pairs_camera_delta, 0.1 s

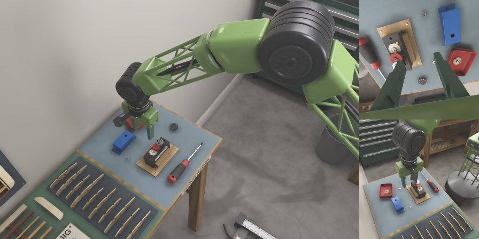R -122 45 1128, 1 62 79, -82 -45 36, 52. Base. Camera 1886, -1 -62 -79

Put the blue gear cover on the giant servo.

position x=-44 y=+1 z=+25 rotation rx=+0.0 ry=-0.1 rz=+0.1 | base forward=+0 left=+0 turn_left=+0.0
